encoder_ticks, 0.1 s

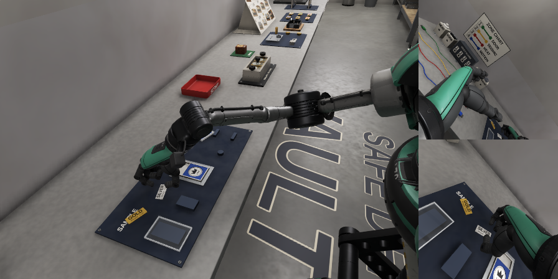R joints 68 12 -58 84 31 -80 40, 601 36 21, 0 0 -100, 97 26 0, 15, tips 17 26 107, 17 68 108, 6 44 74, -10 40 66, -21 39 60. L joints -2 23 74 131 91 -73 62, 354 458 285, 71 -71 -1, -71 -71 3, 96, tips 15 12 123, 21 -106 124, 4 -106 125, -13 -107 122, -28 -104 102. Torso joints 216. Base. Camera 273 426 523, 35 -73 -59, -92 -40 -5
2819,2189,1387,3002,2402,1143,2509,15,17,26,107,17,68,108,6,44,74,-10,40,66,-21,39,60,2026,2312,2885,3538,3081,1220,2759,96,15,12,123,21,-106,124,4,-106,125,-13,-107,122,-28,-104,102,216,0,0,2048

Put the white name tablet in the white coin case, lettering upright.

2815,2190,1386,3003,2398,1147,2511,15,17,26,107,17,68,107,6,44,74,-10,40,66,-21,39,60,2026,2312,2885,3538,3081,1220,2759,96,15,12,123,21,-106,124,4,-106,125,-13,-107,122,-28,-104,102,216,0,0,2048
